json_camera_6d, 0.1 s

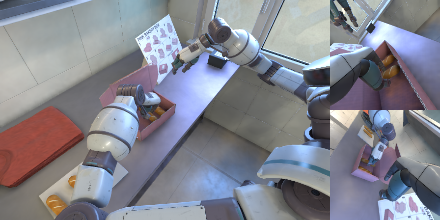R 75 -199 920, -31 44 84, -86 25 -45, 22, tips 22 29 153, 23 87 155, 8 54 93. L -83 15 928, -21 54 81, -67 53 -52, 17, tips 22 -31 153, 23 -81 154, 9 -55 78. Camera 738, 4 -68 -73
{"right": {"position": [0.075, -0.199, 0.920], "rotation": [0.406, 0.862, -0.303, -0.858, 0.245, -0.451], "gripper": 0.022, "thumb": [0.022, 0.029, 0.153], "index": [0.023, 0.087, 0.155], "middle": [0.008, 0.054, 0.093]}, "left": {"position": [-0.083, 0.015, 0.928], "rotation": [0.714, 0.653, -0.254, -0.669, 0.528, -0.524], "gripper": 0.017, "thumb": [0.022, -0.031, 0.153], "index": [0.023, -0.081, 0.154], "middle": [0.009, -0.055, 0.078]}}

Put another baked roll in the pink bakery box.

{"right": {"position": [0.075, -0.199, 0.921], "rotation": [0.406, 0.862, -0.304, -0.858, 0.245, -0.451], "gripper": 0.021, "thumb": [0.022, 0.029, 0.153], "index": [0.022, 0.087, 0.154], "middle": [0.008, 0.054, 0.093]}, "left": {"position": [-0.079, 0.024, 0.946], "rotation": [0.713, 0.655, -0.250, -0.668, 0.529, -0.523], "gripper": 0.002, "thumb": [0.022, -0.038, 0.151], "index": [0.024, -0.073, 0.153], "middle": [0.009, -0.055, 0.078]}}
